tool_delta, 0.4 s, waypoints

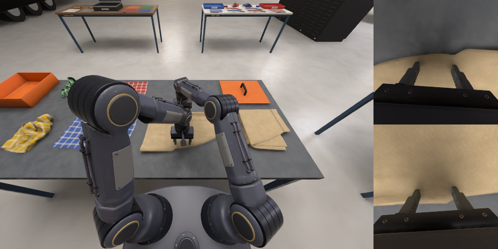R -25 614 565, 0 100 -1, -100 0 0, 68. L -23 612 349, -1 100 0, -100 -1 0, 68. Base. Head 0 52. Camera 1459, 0 79 61, 100 0 0

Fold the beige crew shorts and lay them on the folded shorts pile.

R499500510500500500500 L500500510500500500500 B500500500
